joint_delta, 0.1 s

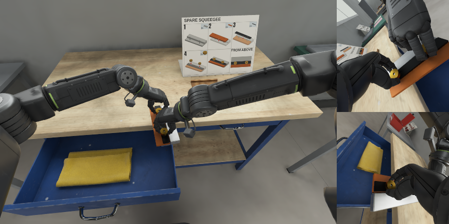R joints 106 36 -123 120 69 -28 31, 437 -22 962, 1 2 -100, 42 91 3, 18, tips 12 26 104, 19 57 105, 4 55 105, -9 36 47, -18 35 43. L joints 81 28 -90 85 103 -51 -33, 536 -6 961, 0 -3 -100, -12 99 -3, 19, tips 12 -23 104, 19 -55 105, 5 -54 105, -9 -36 47, -18 -35 43. Torso joints 748. Base. Head -5 49. Camera 134 -8 1415, 65 -6 -76, -9 -100 0

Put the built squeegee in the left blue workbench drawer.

R458473549541388431638485t502530486i498484495m500491497r500500500l500500500 L496565495590485508517485t506471488i498517494m499514494r500501500l500500500 B500500500 E500500
